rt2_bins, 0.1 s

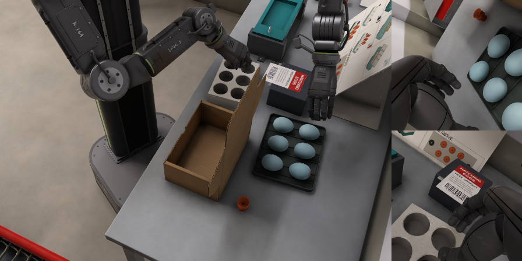R 281 205 108, -15 21 -97, 82 57 0, 28, tips 13 19 104, 20 59 106, 5 59 105, -9 34 55, -18 32 50. L 559 246 148, 23 15 -96, -54 84 0, 53, tips 13 -7 104, 18 -72 106, 3 -72 105, -10 -73 102, -23 -75 92. Base. Camera 922 -400 989, -47 34 -82, 58 81 0

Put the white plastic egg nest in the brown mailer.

0 128 128 128 128 128 128 166 128 128 128 128 128 128 128 128 128 128 128 128 128 128 128 125 126 127 126 134 130 88 128 128 128 128 128 128 128 128 128 128 128 128 128 128 128 128 128 128
